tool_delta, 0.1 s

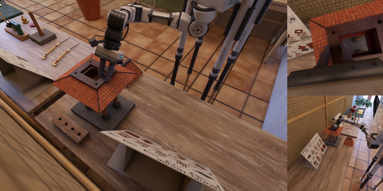R -163 485 487, -30 84 -46, -84 0 54, 31. Base. Camera 776, 0 78 62, 100 0 0

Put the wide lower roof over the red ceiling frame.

R495505512499500500469
